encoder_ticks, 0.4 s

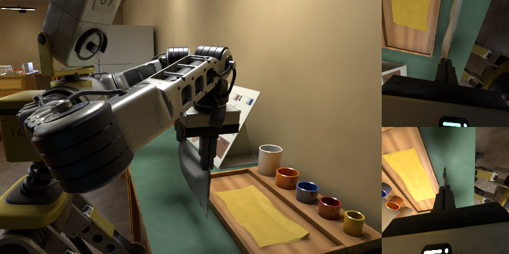R joints 105 66 -84 116 109 -101 -46, 365 -256 171, -2 10 -99, -99 -17 0, 2. L joints 108 8 -85 101 -72 88 15, 330 -66 173, 1 -10 -99, -99 -17 1, 2. Torso joints 307. Base. Camera 261 -785 399, 13 96 -27, 99 -13 0
3248,2797,1089,3368,3292,902,1523,2,3277,2135,1083,3196,1228,3051,2215,2,307,0,0,2048

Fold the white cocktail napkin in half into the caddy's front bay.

3212,2872,1090,3328,3250,894,1396,0,3261,2024,1059,3081,1197,3028,2205,5,307,0,0,2048
